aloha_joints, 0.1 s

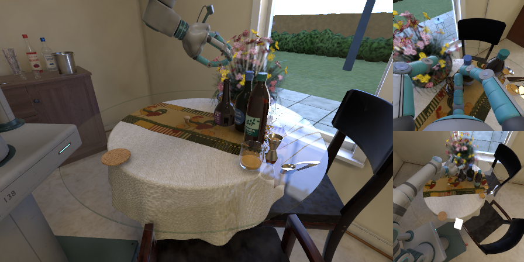R joints -45 18 12 85 110 -26 30, 627 480 297, 83 25 -51, -6 -85 -52, 38, tips 0 -62 179, 11 6 179, -11 6 179. Camera 576 -339 430, -7 87 -48, 100 7 -2
[-0.787, 0.313, 0.202, 1.476, 1.926, -0.452, 0.525, 0.21, 0.000, -0.062, 0.179, 0.011, 0.006, 0.179, -0.011, 0.006, 0.179]

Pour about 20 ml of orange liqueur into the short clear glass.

[-0.821, 0.371, 0.174, 1.458, 2.014, -0.544, 0.349, 0.21, 0.000, -0.063, 0.179, 0.010, 0.006, 0.179, -0.010, 0.006, 0.179]
